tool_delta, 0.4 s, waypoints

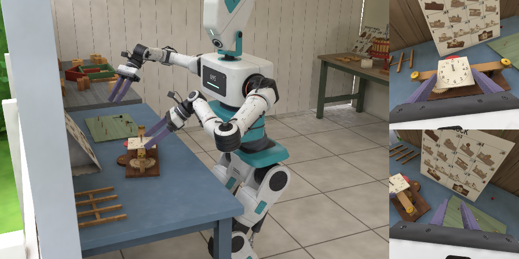R -371 605 1949, -46 75 -47, -72 0 70, 40. L -198 693 1679, -78 62 -9, -11 0 99, 109. Base. Camera 784, 0 36 93, 100 1 0

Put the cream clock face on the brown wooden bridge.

R460520498480498524495 L523474476499498501518 B500500500
